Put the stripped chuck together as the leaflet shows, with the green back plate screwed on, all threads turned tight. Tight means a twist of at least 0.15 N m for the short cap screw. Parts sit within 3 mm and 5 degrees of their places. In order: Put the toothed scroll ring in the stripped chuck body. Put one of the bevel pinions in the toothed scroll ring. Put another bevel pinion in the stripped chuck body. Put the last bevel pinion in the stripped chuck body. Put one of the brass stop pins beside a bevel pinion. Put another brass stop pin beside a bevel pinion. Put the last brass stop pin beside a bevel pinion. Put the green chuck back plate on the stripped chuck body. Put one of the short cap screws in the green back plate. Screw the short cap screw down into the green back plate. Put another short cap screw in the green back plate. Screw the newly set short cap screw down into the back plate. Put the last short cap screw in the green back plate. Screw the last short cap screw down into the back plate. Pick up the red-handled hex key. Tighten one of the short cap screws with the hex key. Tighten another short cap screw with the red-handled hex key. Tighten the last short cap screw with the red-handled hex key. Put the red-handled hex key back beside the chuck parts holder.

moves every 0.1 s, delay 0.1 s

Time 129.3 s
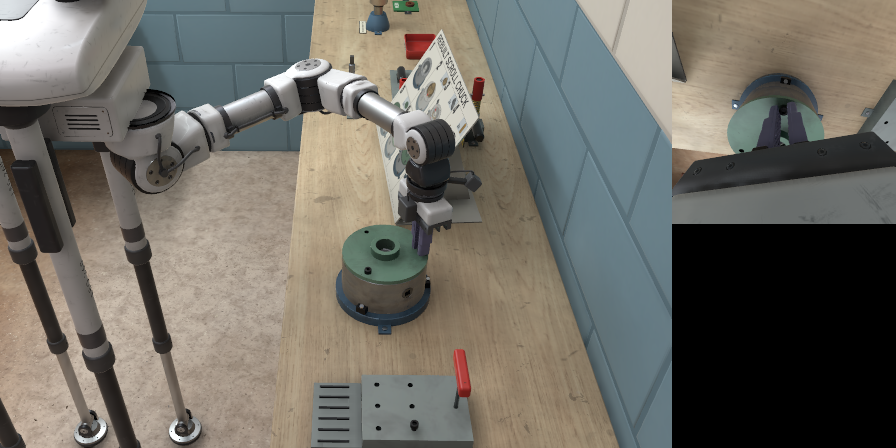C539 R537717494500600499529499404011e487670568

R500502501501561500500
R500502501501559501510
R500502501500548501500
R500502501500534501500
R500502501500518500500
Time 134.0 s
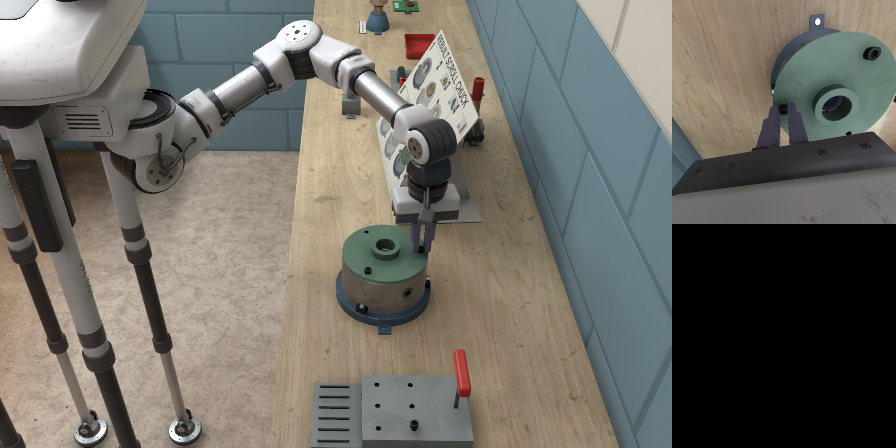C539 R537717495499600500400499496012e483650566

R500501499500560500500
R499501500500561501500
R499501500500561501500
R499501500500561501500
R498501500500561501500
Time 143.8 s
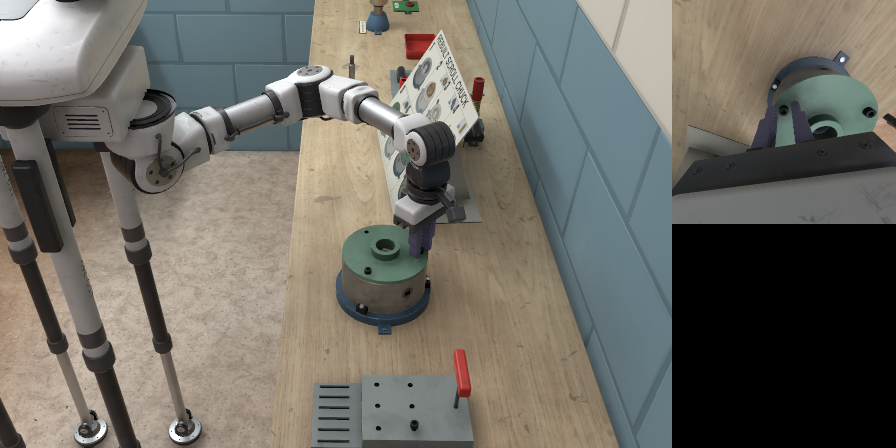C539 R537717495500600499428500431021e487673568

R500472495500481500500e499470495
R499463489500465500500e500461490
R497464478500455499500
R496473466500450500500
R496485458500447500500
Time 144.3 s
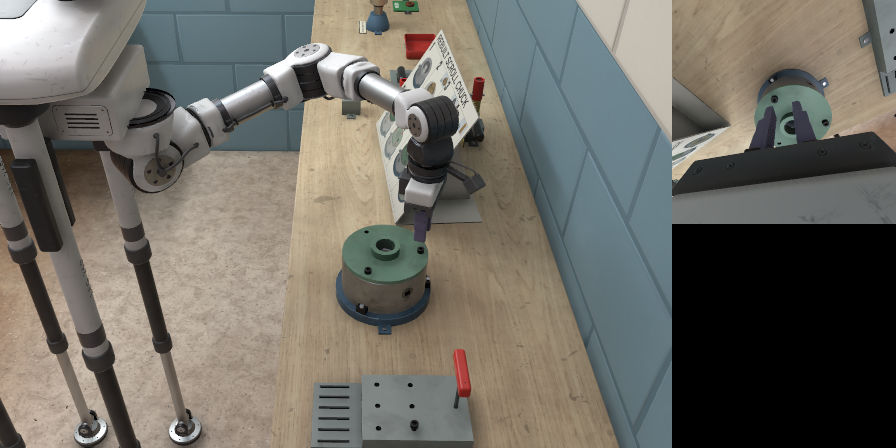C539 R537702488501600500473500404024e488660564

R495496455500446500500
R495504456499446499500
R496509457499446499500e511498470
R496512458499446500500e511501469
R496514459499446500500e510499467
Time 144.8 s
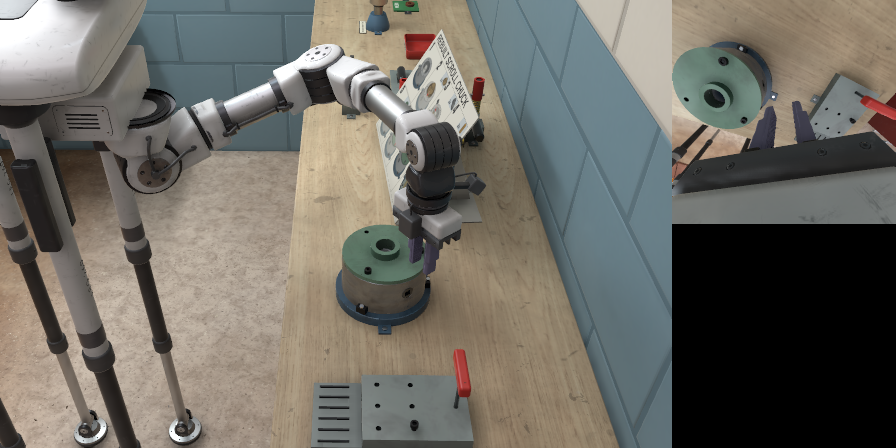C539 R534702465500600500566500425024e494653547

R496514460500446499500
R495516460500446499500
R496517460499446499500
R496518461499446499500
R496519460499445499500
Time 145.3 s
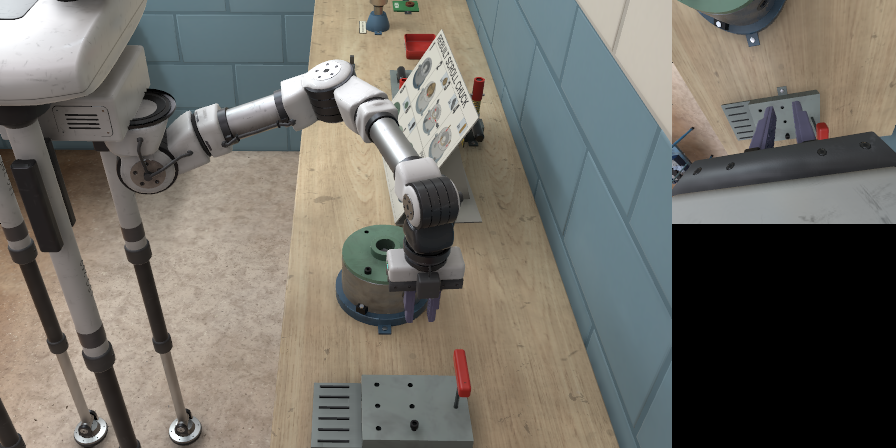C539 R532712441500600501597500525024e499652525

R496520459499446499500
R496521459499446500500
R496522459498447500500
R496523461499451499500
R496522465499457499500
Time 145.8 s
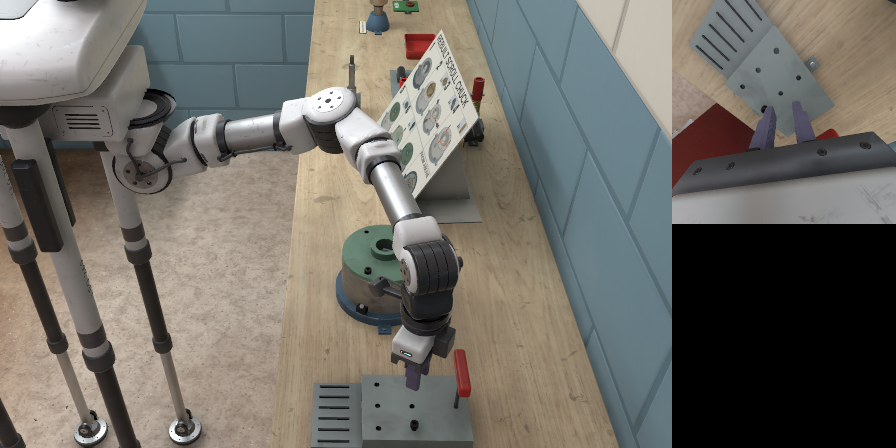C539 R529724419499600501534499594024e499656504

R497517475499469499500
R499512486499481500500
R500506494500491500500
R500502498500497500500
hold
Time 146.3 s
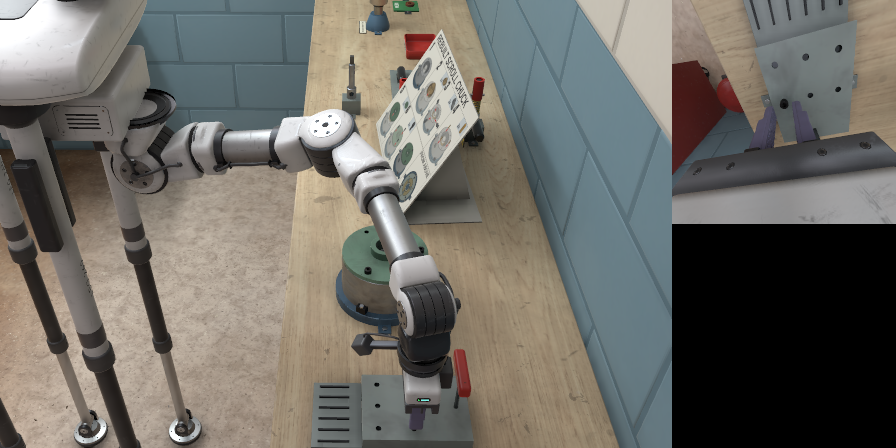C539 R528730412500600501501499600024e498659496

hold
R501504501
R501510501
R501512501
R500511500
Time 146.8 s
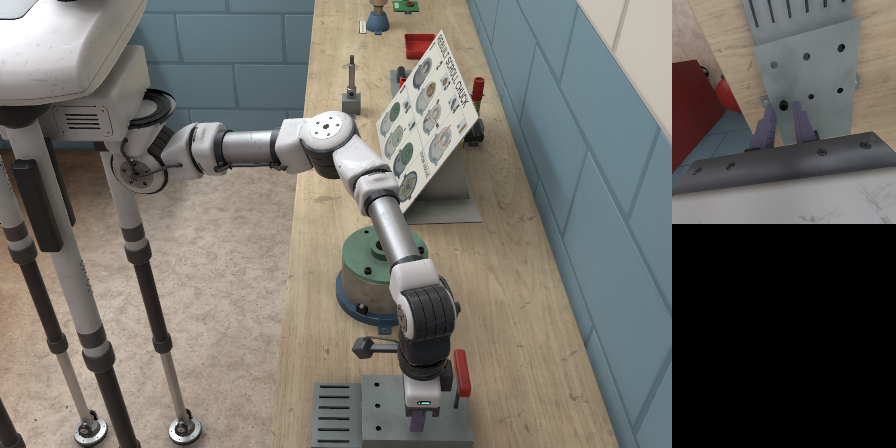C539 R529732412500600500502500600024e499660496

R500507500
hold
hold
R500500500500500500476
hold
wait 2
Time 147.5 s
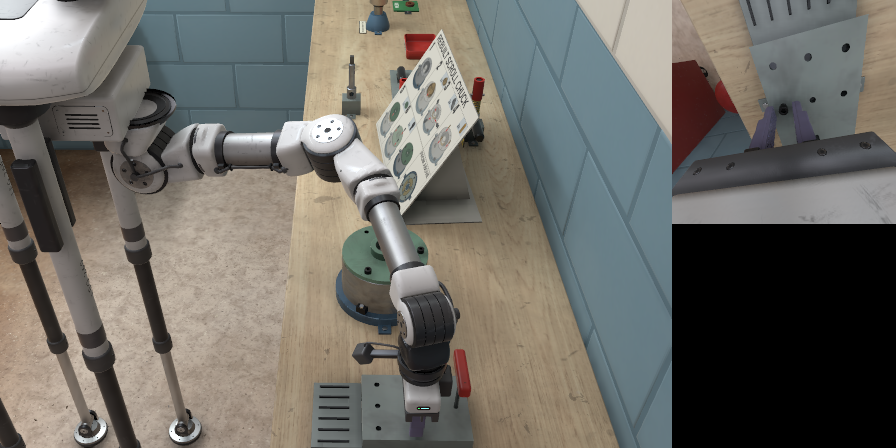C539 R529735412500600500502500600024e499661496

hold
hold
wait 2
R500493500
R499484501500499500500
R496472508500492500500
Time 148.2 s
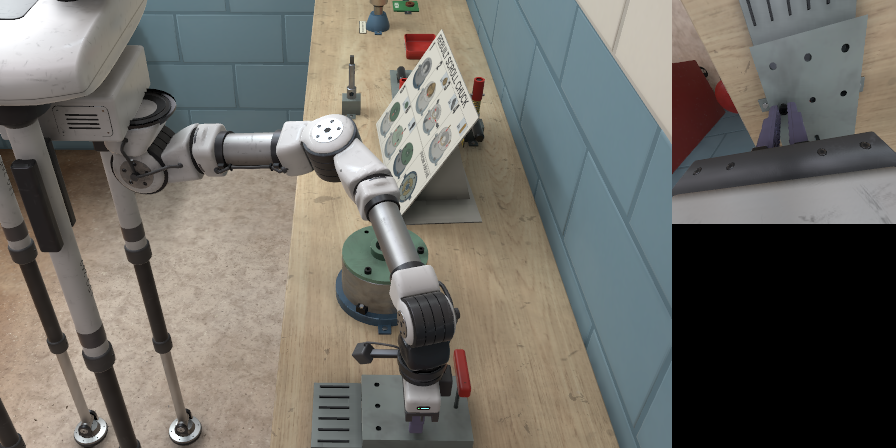C539 R529734412500600500502500600012e499661496

R491464517500484500500
R486464533500478500500e498472537
R481470547500473501500e502486554
R480477557500470501500e503499563
R482481560500468501500e499502564
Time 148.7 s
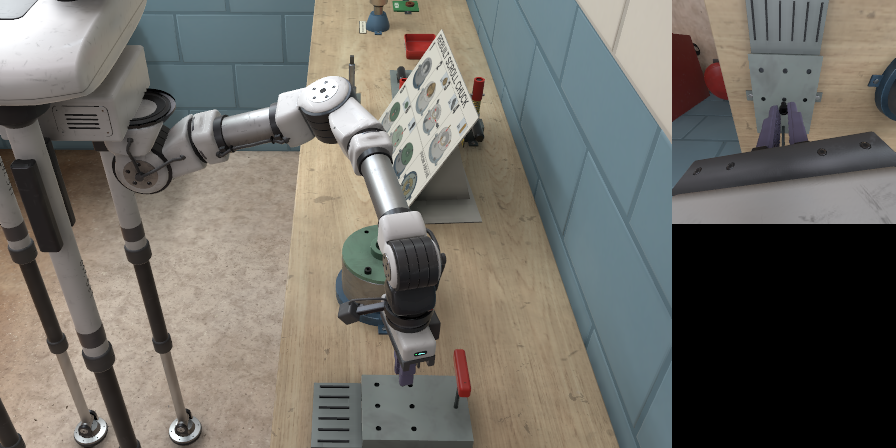C539 R523717425500600500471500596012e498650512

R483486562501467501500e493500563
R484489564501467501500e489502562
R487491565500467501500e482499562
R490492566500466501500e474491560
R492494566500466501500e468488557
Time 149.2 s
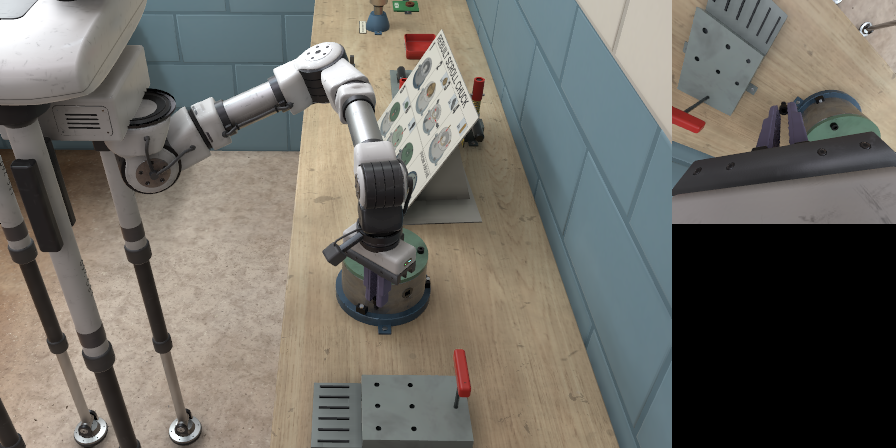C539 R515709458500600499422501562012e493650546

R494496566501467501500e465491555
R497499566500468501500
R499502566500470501500
R501505560500474500500
R502507550501478500500
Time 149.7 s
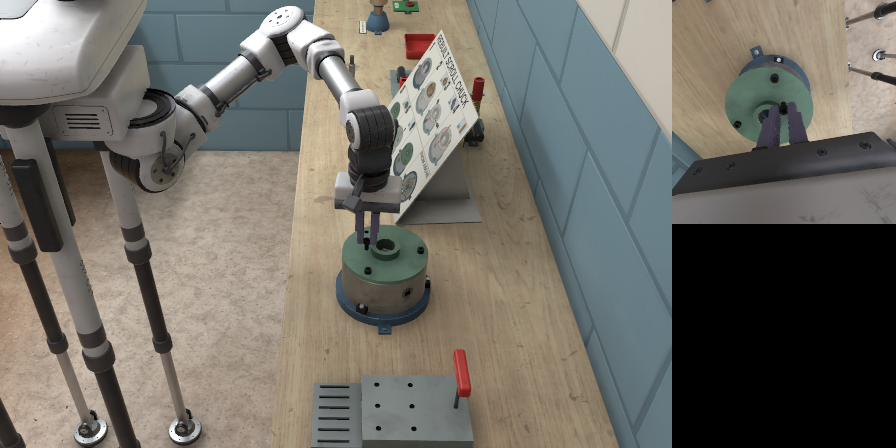C539 R512707493500600499400500507012e473645575

R503510533501485500500
R503511518500491500500e491506510
R501507507e498506504
hold
R500500500
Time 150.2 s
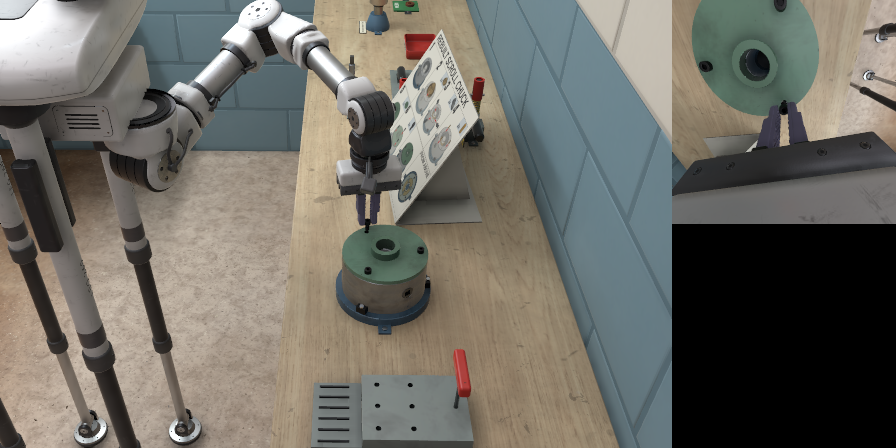C539 R513712509500600499402500482012e464647584

hold
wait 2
R500501500
R500503500
R499505501
R499505501
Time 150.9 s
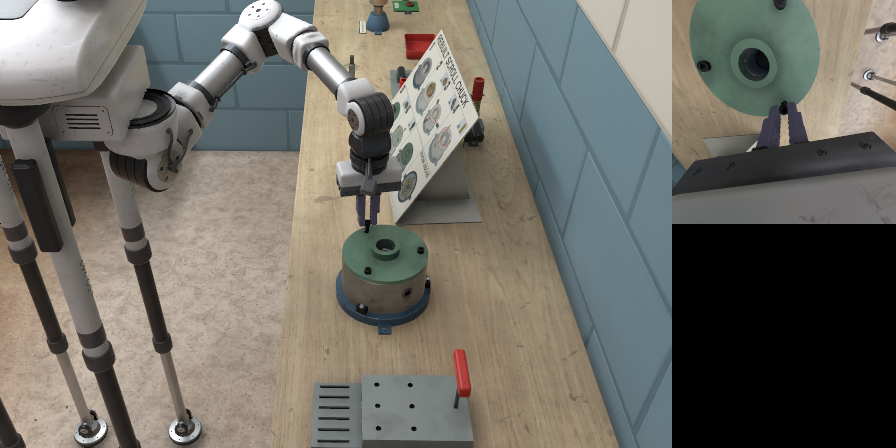C539 R513713509500600499402500483012e464647585

R500505500
R500506500
R500506500
R500506500
R500504500
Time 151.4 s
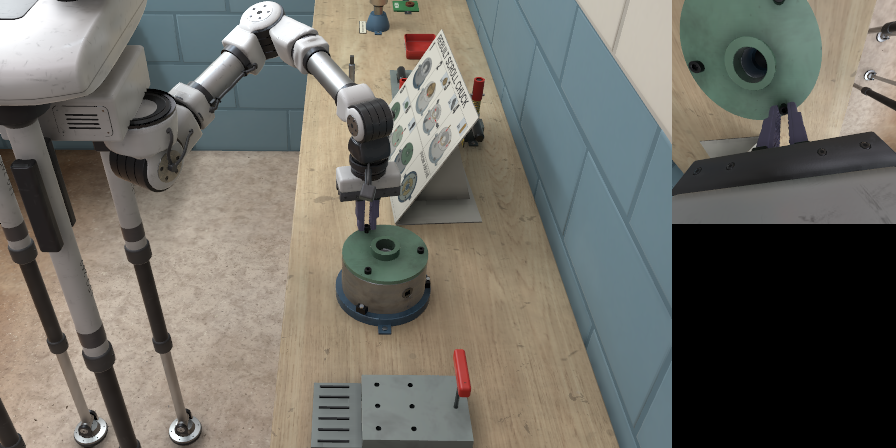C539 R513716509500600499402500483012e464648585

hold
hold
R500502500501511500500
R500502500501524501500
R500503500500540501500
R499503500500553501500
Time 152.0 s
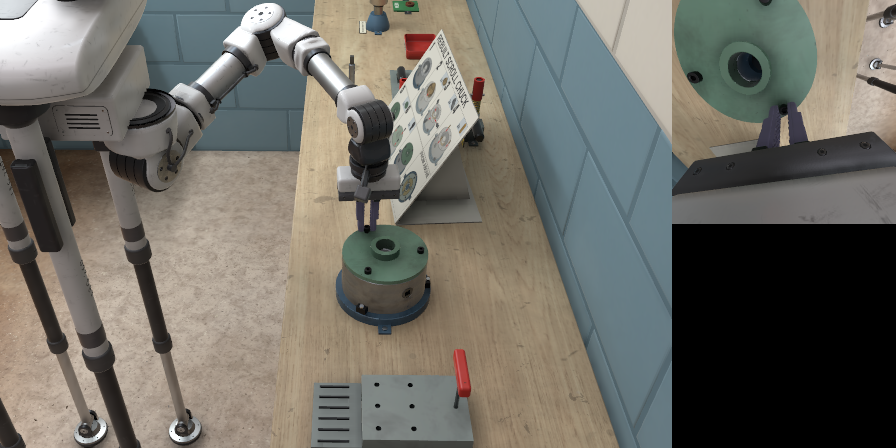C539 R513716509500600500400500499012e465649585

R499503500500560501500e506523504
R499503500500561501500
R499503500500561501500
R499503500500561501500
R498503500500562502500
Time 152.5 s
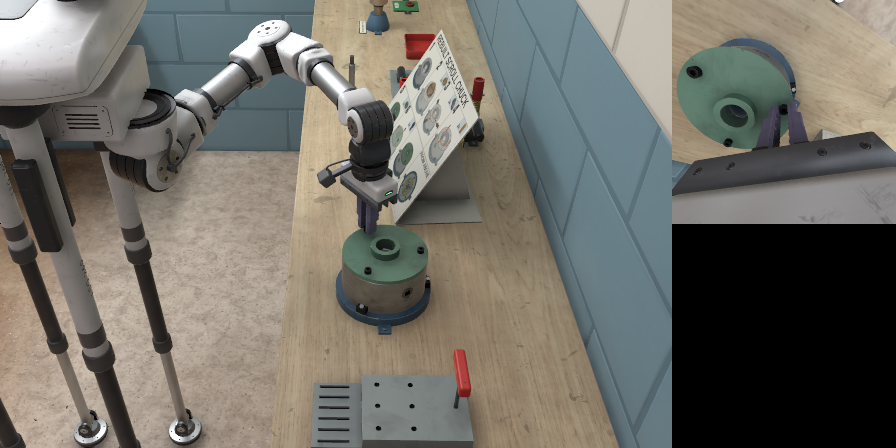C539 R513716509501600500449500586012e467659587

R498503500501562502500
R498503501501561501500
R498503501500561501500
R498503501500562502500e504518500
R498503501501562502500
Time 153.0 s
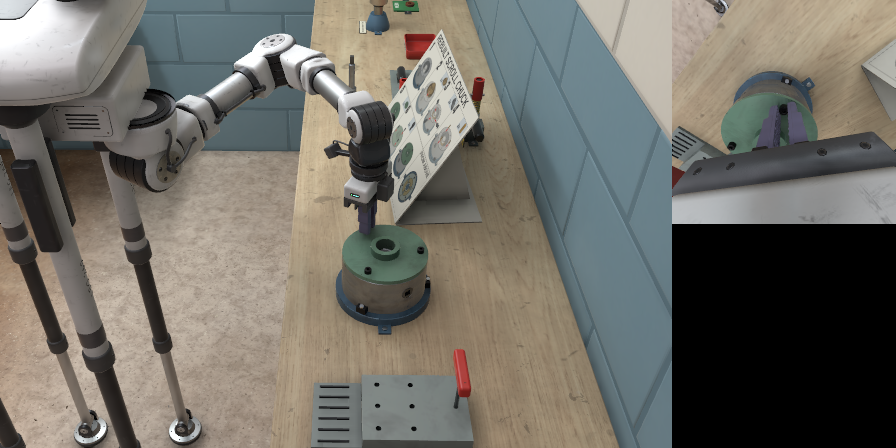C539 R513716509501600500555499583012e469666587

R499503501501561501500e500501500
R499503501500561501500e498497501
R499503501500561501500
R499503502501561501500
R499503501501561501500e499499501
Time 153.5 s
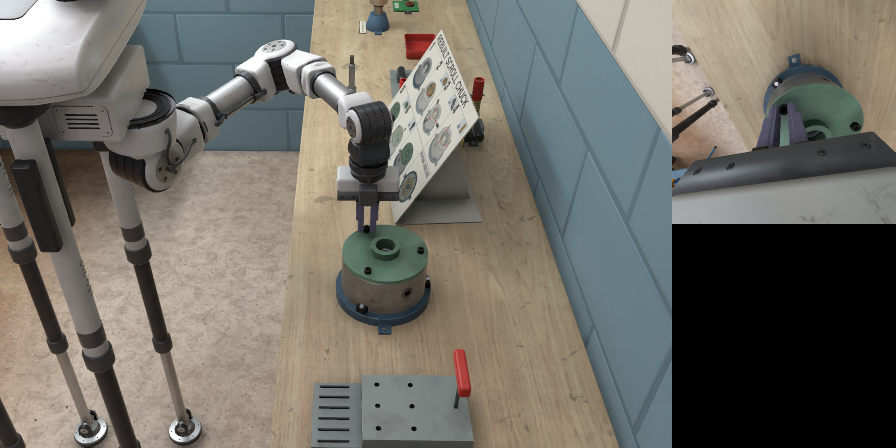C539 R513716509501600500599499486012e469669587

R499503501501561501500e498494501
R500503501501562501500
R500503501501562502500
R500503501501561502500e500498500
R500503501500561501500e498492500
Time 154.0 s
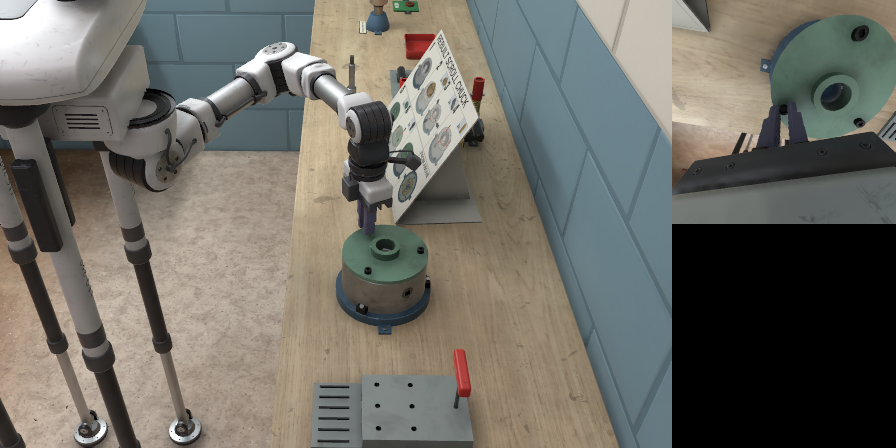C539 R513716509500600500520500402012e470670587

R500503501500561500500
R500503501500559501510
R500503500500547501509
R500503500500533501500
R500503500500518500500
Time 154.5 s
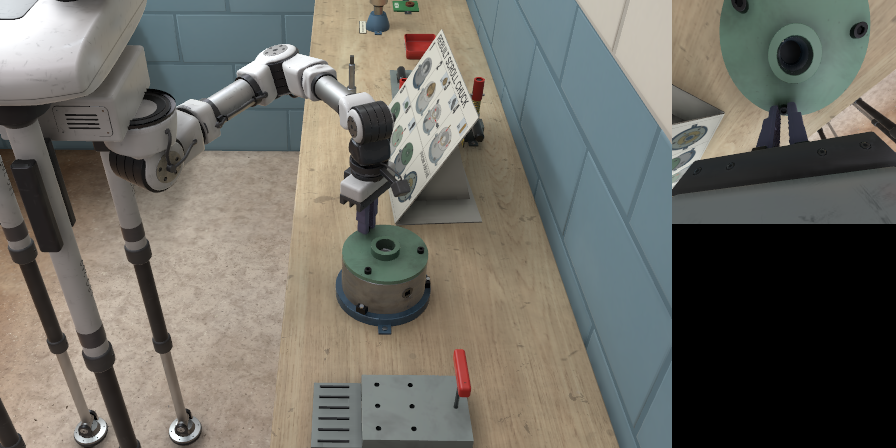C539 R513716509500600499434500425012e470671587

hold
hold
hold
hold
hold
R500500500500489500500
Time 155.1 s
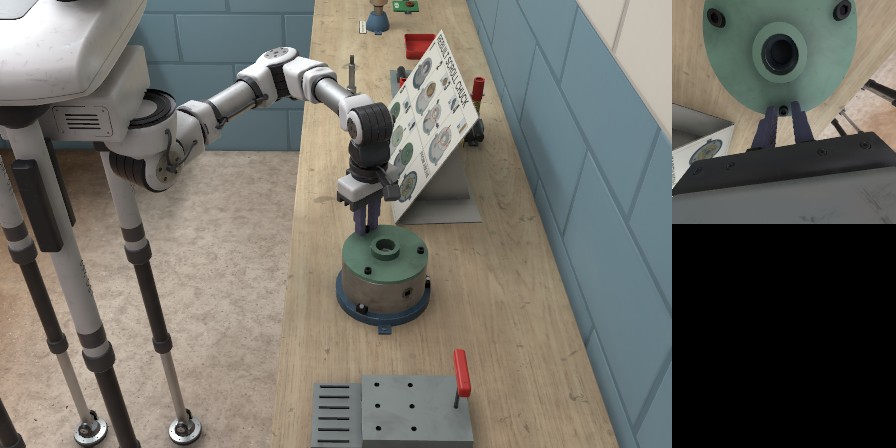C539 R513717509500600500423500436021e470673587

R500500500500475500500
R500500500500459500500
R500500500500447500500
R500500500500441499500
R500500500500440499500
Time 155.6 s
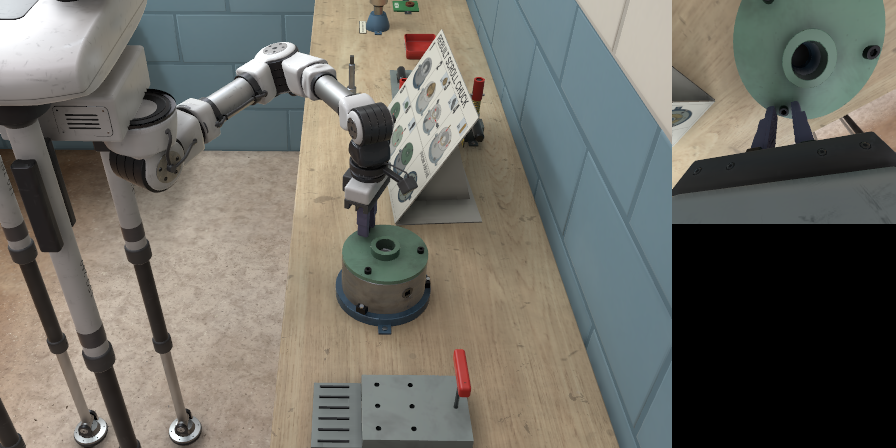C539 R513717509500600499468499405021e469669587

R500500500500439500500
R500500500500439500500
R500500500500439499500
R500500500500440499500
R500500500500440500500
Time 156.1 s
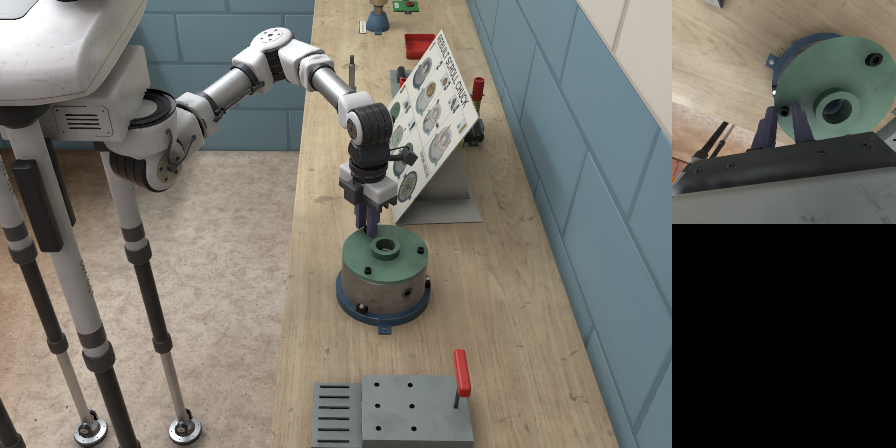C539 R513717509501600500579500439021e467660587

R501499500500439500500
R500499501500439499500
R500500500500439499500
R500500500500440499500e496487498
R500500500500440499500e500501501
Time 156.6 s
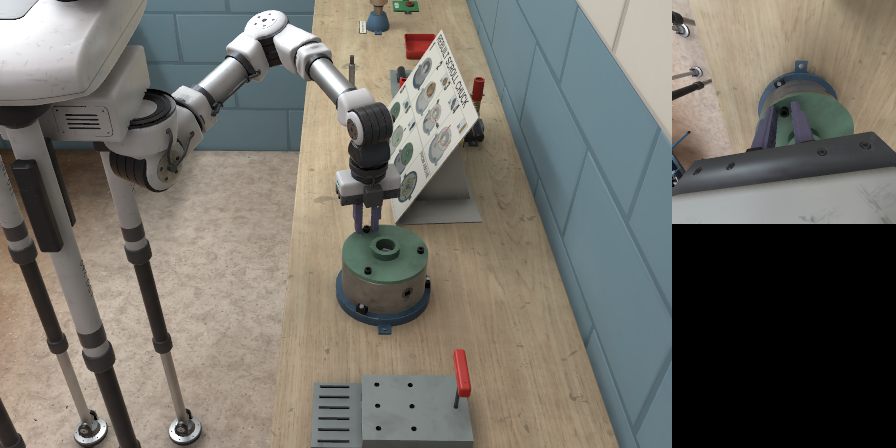C539 R513717509500600501590500544021e465651585

R500500500499439499500
R500500500499439499500e500501500
R500500500500439500500e500502501
R500500500500440500500e501501499
R500500500500440500500e501503500
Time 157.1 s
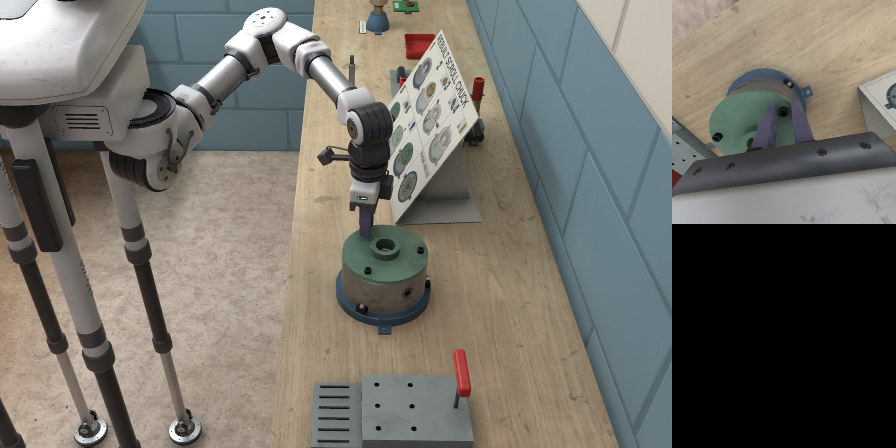C539 R513717509500600500510500599021e465652585

R500500500500439499500
R500500500500439499500e500501500
R500500500500439500500e501502500
R500500500500440500500
R500500500500442499479
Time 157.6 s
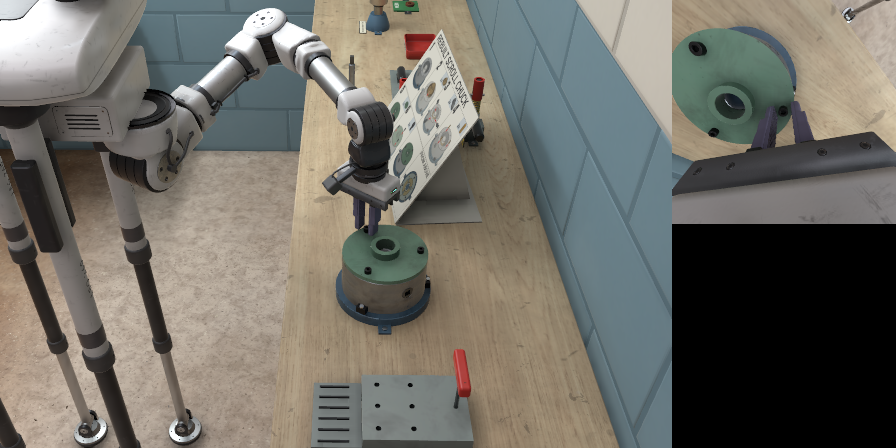C539 R513717509500600500415500553021e465652585

R500500500500453499500e496486496
R500500500500467500500
R501500500500482500500
hold
hold
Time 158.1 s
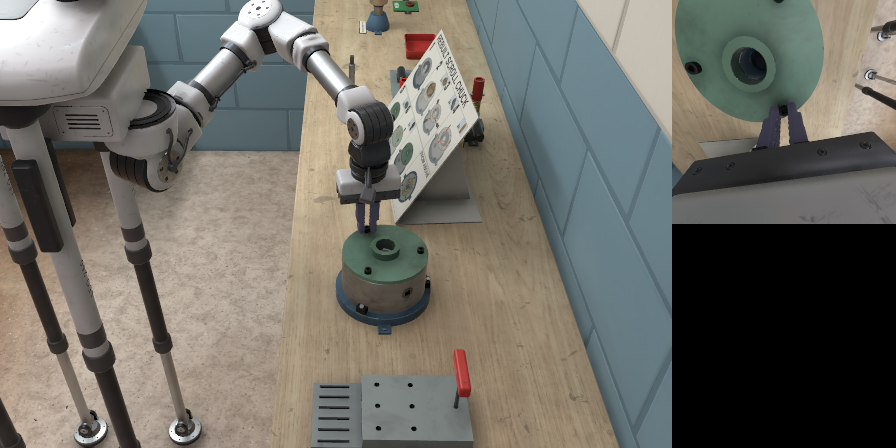C539 R513717509500600500402500481012e463645584

hold
hold
hold
R500500500500511500500
R500500500500525500500
R500500500500541501500
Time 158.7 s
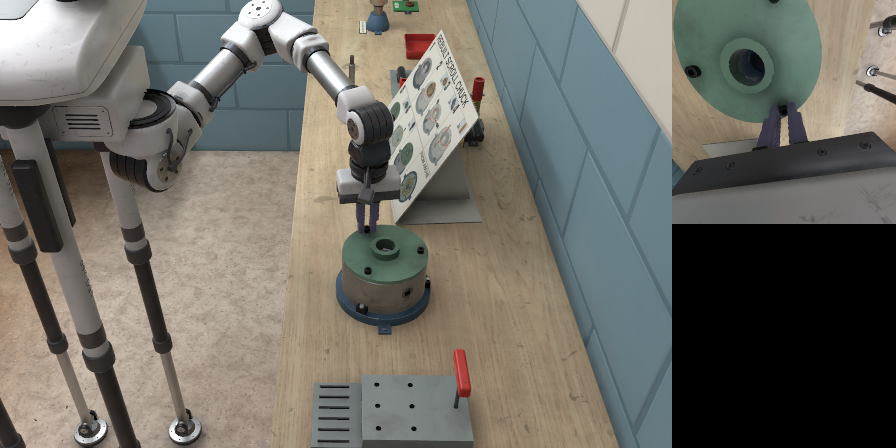C539 R513717509500600500400500492011e464646584

R500500500500553501500
R499500500500559501500
R499500500500560501500e505521505
R499500500500561501500
R499500500500561501500
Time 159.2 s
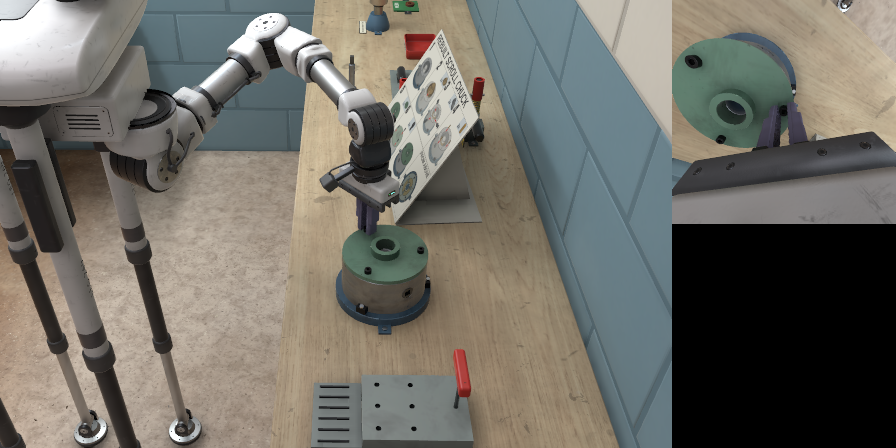C539 R513717509500600500449500586011e467657586

R499500500500561501500
R499500500500560501500
R498501501500560501500
R498501501500561501500
R498501501501561501500
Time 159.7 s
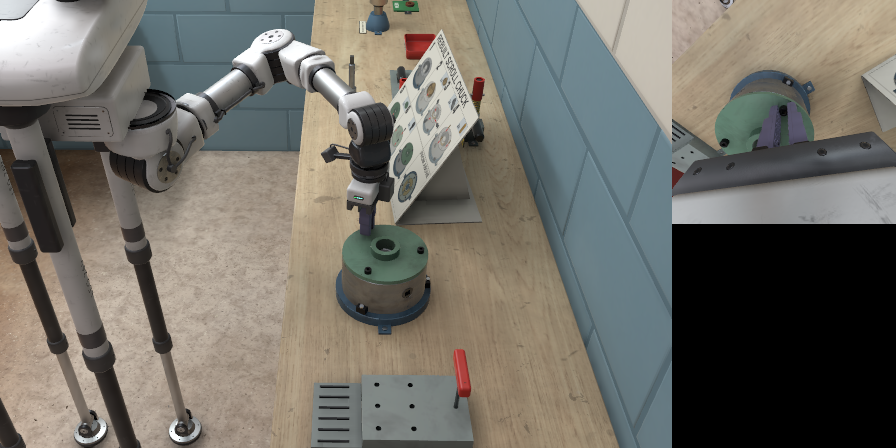C539 R513717509501600500555500584011e468665587

R498501501501561501500e504516500
R499501501501561501500
R499501501501561501500
R499501501501560501500e500499500
R499501501500560501500e498493500
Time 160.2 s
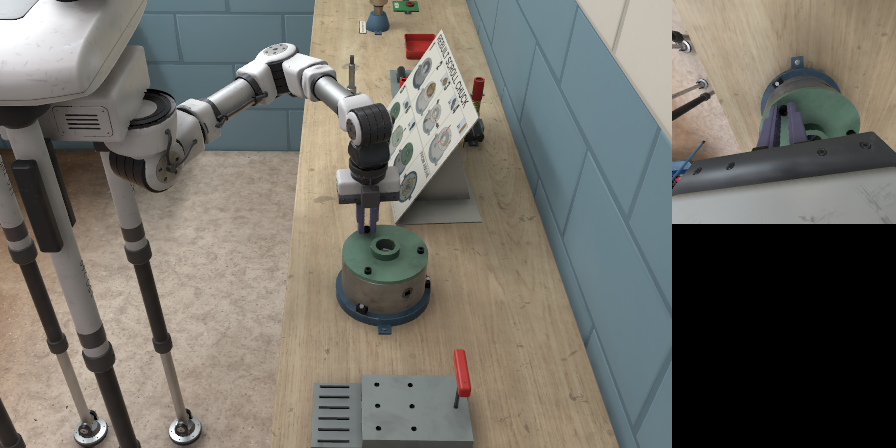C539 R513717509501600500600499498012e470671587

R499501501500560501500
R499501501501561501500
R499501501501561501500e500498500
R500501501501560501500e499493500
R500501501501560501500
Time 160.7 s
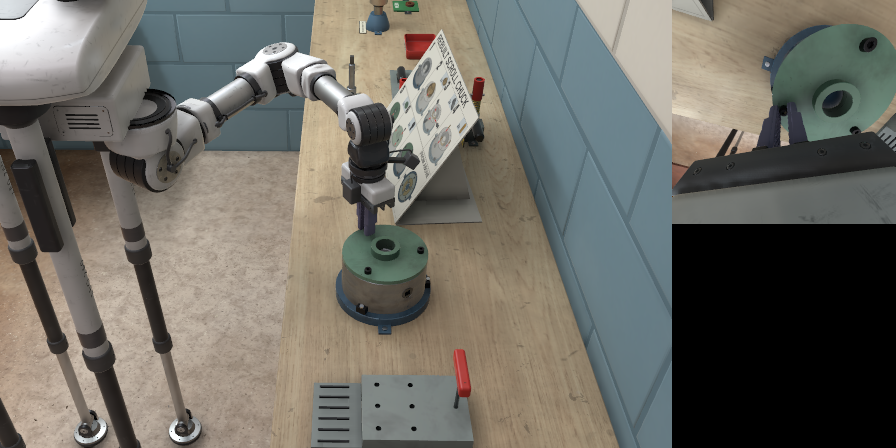C539 R513717509501600499542499409012e469670587

R500501501501561501500
R500501501500561501500
R500501500500558501510
R500501500500547501500
R499501500500533500500
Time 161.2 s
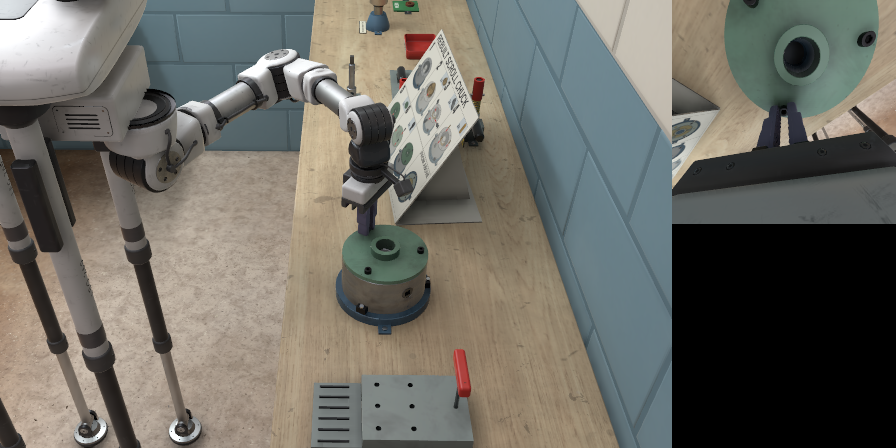C539 R513717509500600499434500425012e470674587

R499501500500517500500
hold
hold
R501500500500500500500
hold
R500500500
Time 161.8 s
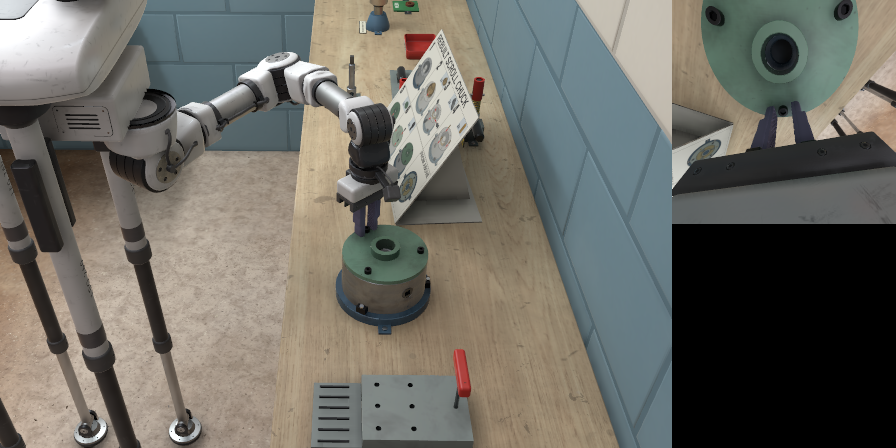C539 R513717509500600499423500436021e470675587

hold
hold
R500500500500489500500
R500500500500476500500
R500500500500460500500
R500500500500447499500
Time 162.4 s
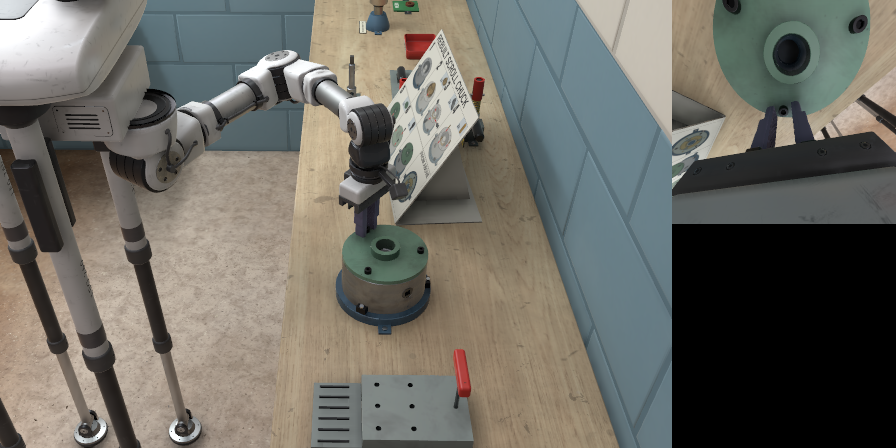C539 R513717509500600499441500419021e470674587

R500499500500440499500
R500500500500439500500
R500500500500440500500
R501500500500440500500
R500499500500439499500
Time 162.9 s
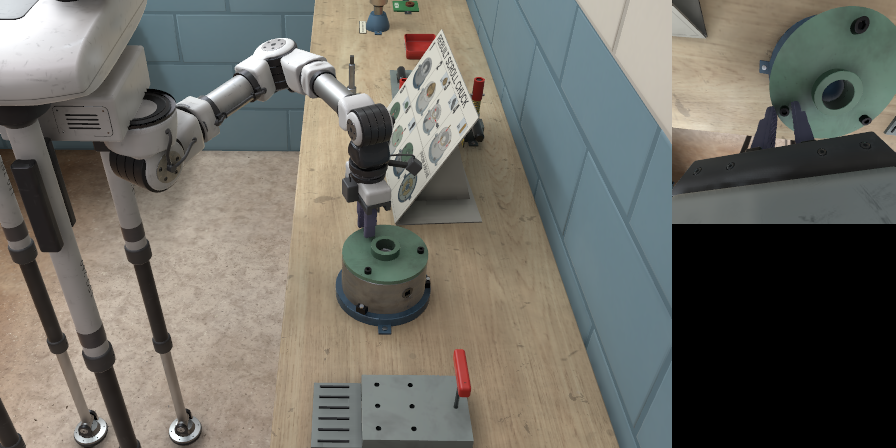C539 R513717509500600500544500410021e469668587

R500500500500439499500
R500500500500439499500
R500500500500439500500
R500500500500440500500e497487499
R501499500500440499500
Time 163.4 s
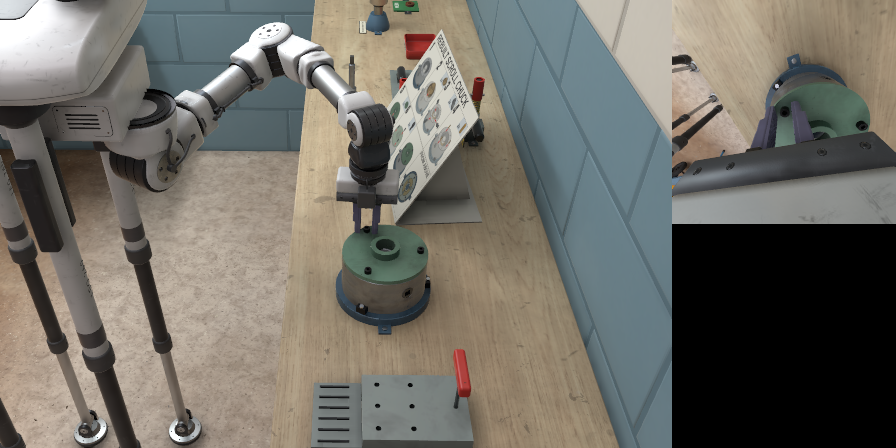C539 R513717509500600501600500501021e467660587

R500499500500439499500
R500500500499439499500
R500500500500440499500
R500500501500440500500e499498500
R500500500500439499500e500502501
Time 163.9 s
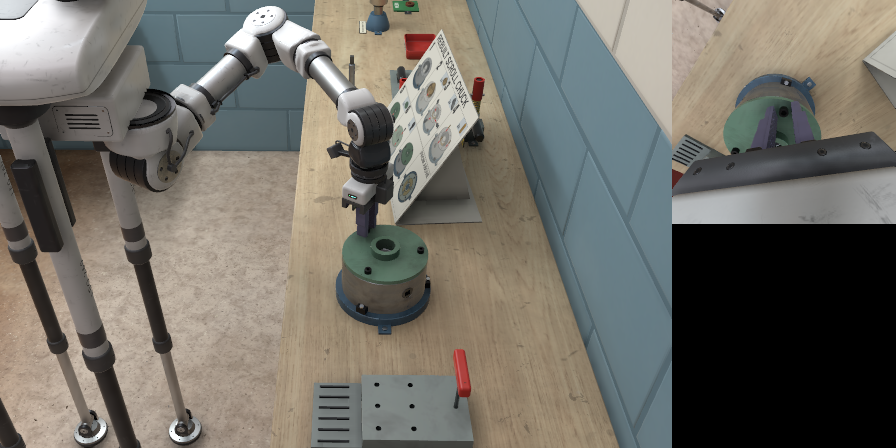C539 R513717509500600501543499590021e465651585

R500500500500439499500e499498500
R500500500500439500500e500502501
R500500500500439500500e500500500
R500500500500440499500e501504501
R500500500500440499500e500500500
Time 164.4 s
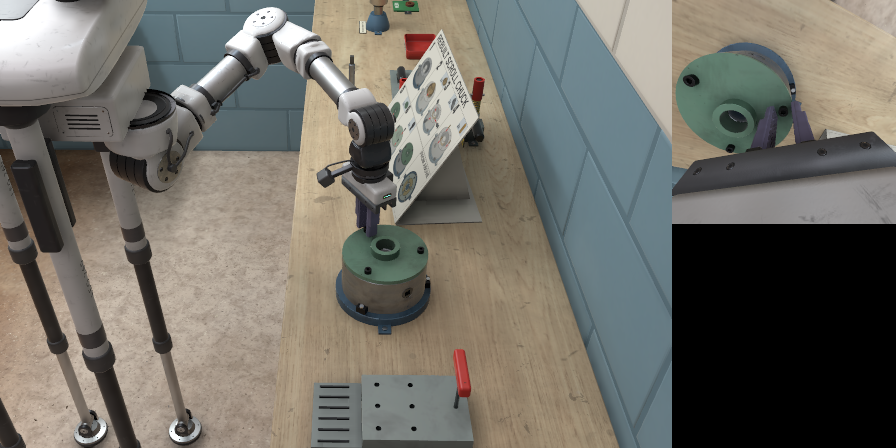C539 R513717509499600500437500578021e465651585

R500500500500439499500
R500500500500441500478
R500499500500453500500
R500500500500468500500
R500500500500483500500e499498500
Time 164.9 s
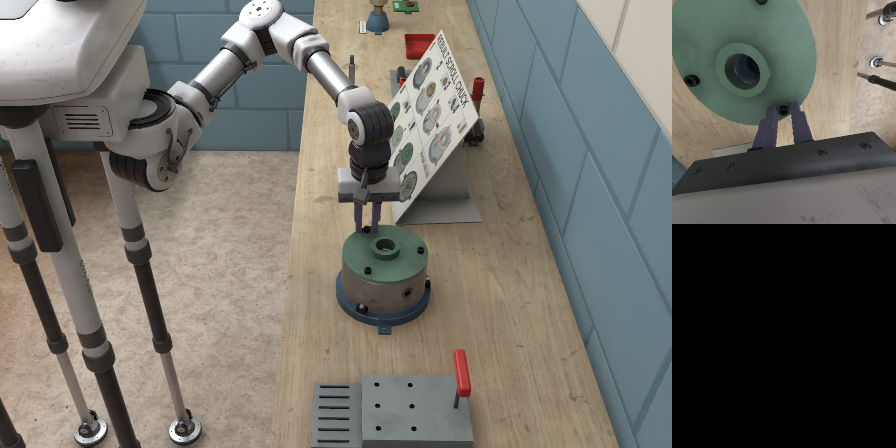C539 R513717509500600500400500491013e464646584

hold
hold
hold
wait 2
R500500500500511500500
R500500500500524500500
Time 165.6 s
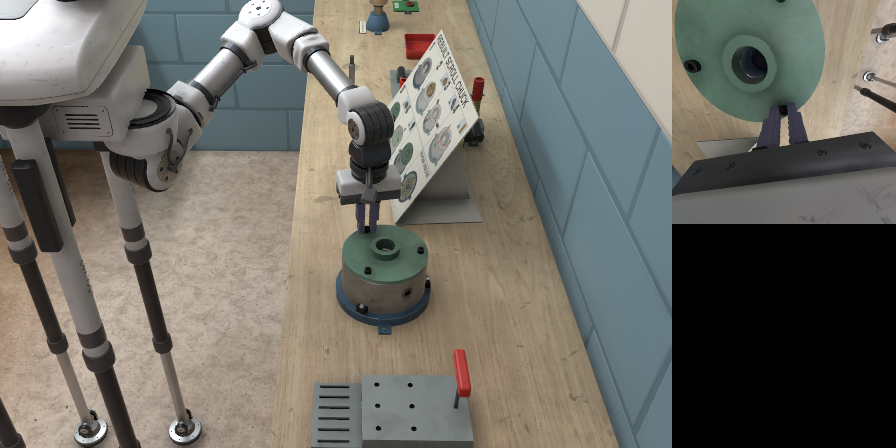C539 R513717509499600500401499483012e464646584

R500500500500541500500
R500501500500553500500
R499501500500559501500
R499501500500560501500
R499501500500561501500
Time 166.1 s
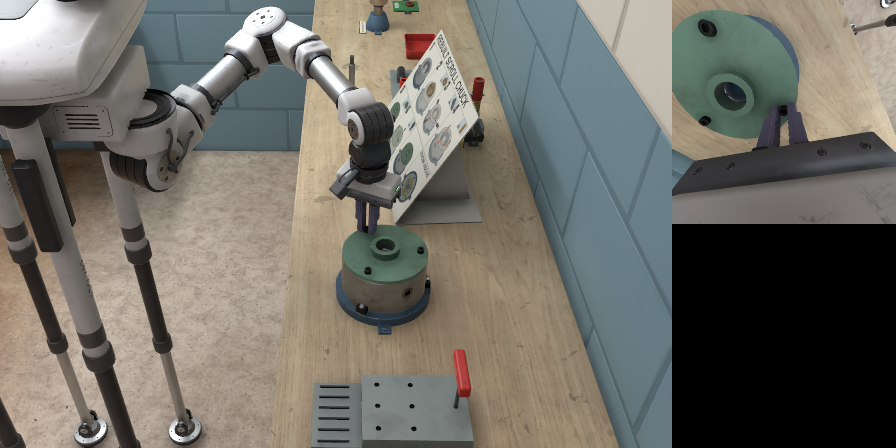C539 R513717509500600500417500555012e465652585

R499501500500561501500e505520503
R499501500500561501500
R498501500500561501500
R498501501501561501500
R498501501501560501500
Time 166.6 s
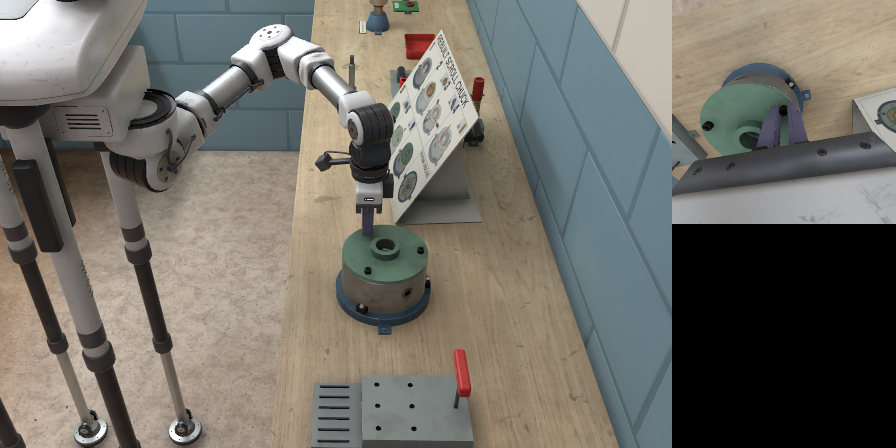C539 R513717509501600500514500599012e468661587

R498501501501560502500
R498501501501561502500
R499501501500561501500e504517499
R499501501500561501500
R499501501500560501500
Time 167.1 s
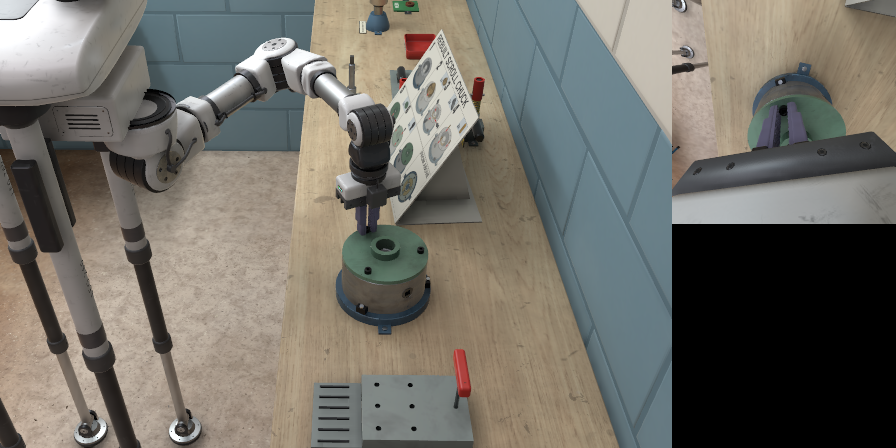C539 R513717509501600500595499531012e469669587

R499501501500560501500e498495501
R499501501501561501500
R499501502501561501500
R499501501501560501500e501505500
R500501501500560501500e498494501
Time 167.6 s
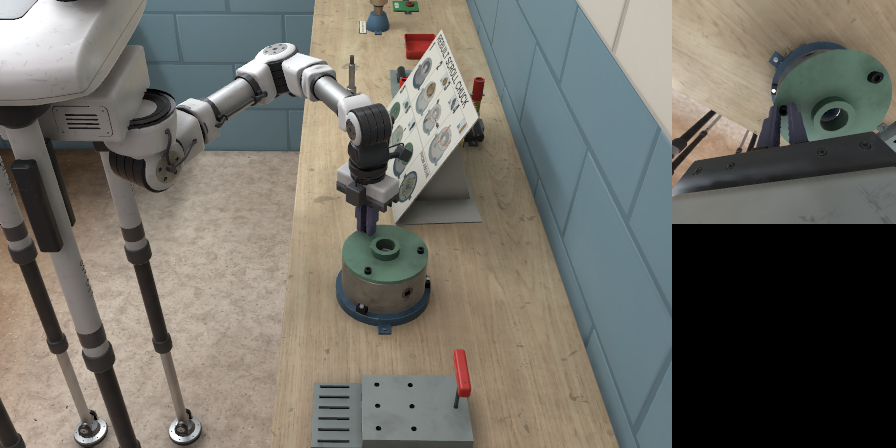C539 R513717509501600500569499428012e470671587

R500501501500561501500
R500501501501561501500
R500501501501561501500
R500501500500558501510
R500501500500546501509
